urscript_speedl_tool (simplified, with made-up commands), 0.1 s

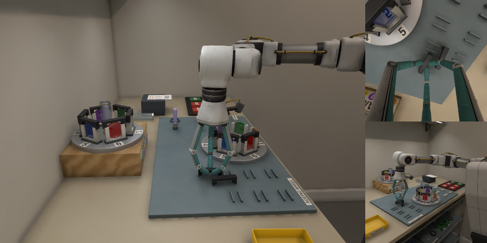R 77 378 590, 0 100 0, -8 0 -100, 14, tips 0 -15 198, 10 8 198, -10 8 198. Base. Camera 414, 0 37 93, 100 0 0

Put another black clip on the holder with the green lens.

speedl(in_tool([0.000, 0.000, 0.000, 0.00, 0.00, 0.00]), a=5)
rq_move(255)
set_thumb([0.000, 0.000, 0.000])
set_index([0.015, 0.000, 0.010])
set_middle([-0.019, 0.004, 0.014])
set_base([0.000, 0.000, 0.00])
